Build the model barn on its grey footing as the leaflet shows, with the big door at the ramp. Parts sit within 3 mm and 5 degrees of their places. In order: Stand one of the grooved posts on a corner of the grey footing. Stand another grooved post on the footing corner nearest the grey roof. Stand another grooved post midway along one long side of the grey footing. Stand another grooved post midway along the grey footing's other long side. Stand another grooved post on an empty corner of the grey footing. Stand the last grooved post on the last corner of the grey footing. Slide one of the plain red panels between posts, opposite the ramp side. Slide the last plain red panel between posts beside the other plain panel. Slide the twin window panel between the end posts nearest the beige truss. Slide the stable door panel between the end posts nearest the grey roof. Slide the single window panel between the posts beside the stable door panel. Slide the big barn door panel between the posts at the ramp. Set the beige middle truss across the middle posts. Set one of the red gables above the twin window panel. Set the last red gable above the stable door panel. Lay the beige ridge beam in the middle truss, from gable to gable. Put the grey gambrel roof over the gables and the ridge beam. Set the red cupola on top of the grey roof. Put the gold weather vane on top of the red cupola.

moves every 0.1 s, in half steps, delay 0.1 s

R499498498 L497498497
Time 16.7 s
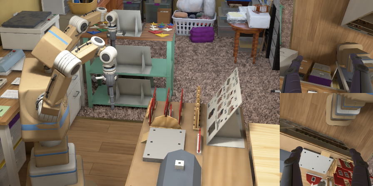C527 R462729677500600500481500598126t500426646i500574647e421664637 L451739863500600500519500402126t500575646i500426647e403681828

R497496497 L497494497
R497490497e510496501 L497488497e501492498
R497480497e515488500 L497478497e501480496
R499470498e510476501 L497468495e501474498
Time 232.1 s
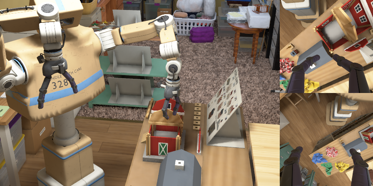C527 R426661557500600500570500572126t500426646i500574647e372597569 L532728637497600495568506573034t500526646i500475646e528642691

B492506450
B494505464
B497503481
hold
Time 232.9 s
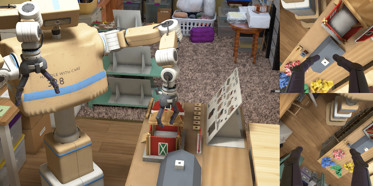C527 R410661560500600500580500560126t500426646i500574647e358597581 L527728621496600496579506561034t500526646i500475646e531642675

L513506520500508500500t500498500i500504499
L530516538500516500500t500492498i500513496
L548524556500524500500t500498500i500504499
L557530567500530500500t500492498i500512497
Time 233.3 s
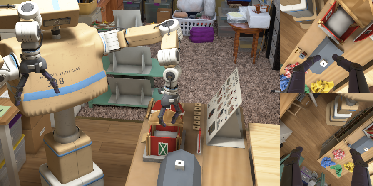C527 R409661560500600500580500560126t500426646i500574647e358597581 L531730625495600496583506556027t500523645i500479645e533643679

L561532574501534498500t500500501i500500501
L561532574501532498500t500502501i500495502
L561532574501534498500
L560532572501534498500
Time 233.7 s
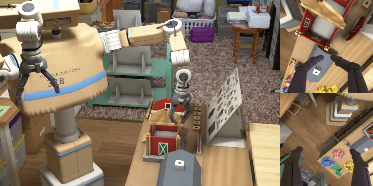C527 R410661560500600500580500560126t500426646i500574647e358597581 L544737640495600498594506535020t500520645i500483645e536647691

L562532573501534498500
L561532570501532498500e505528526
L560538572501532498500e505538524
L557546569501532498500e505540518
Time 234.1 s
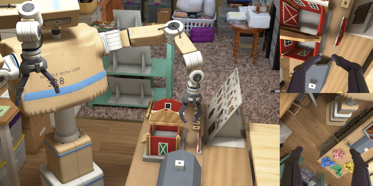C527 R410661560500600500580500560126t500426646i500574647e358597581 L558745656494600499599506511027t500522646i500479646e538652699

L549558558501528498500e504546501
L540564549501522498500e500548492
L528556533499516498500
L517542522499512496500
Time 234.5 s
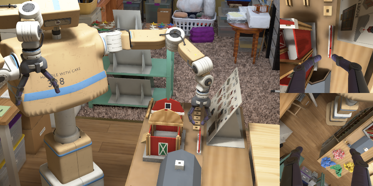C527 R410661560500600500580500560126t500426646i500574647e358597581 L570758669494600500599506490027t500522646i500479646e538661701

L505520510
hold
L496496501500500500500
hold
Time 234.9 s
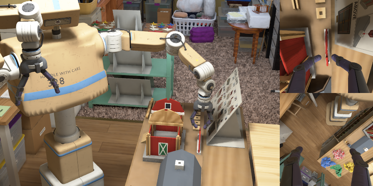C527 R410661560500600500580500560126t500426646i500574647e358597581 L572764672495600500599505485027t500522646i500479646e538665701

hold
hold
hold
L496496499
L495496496
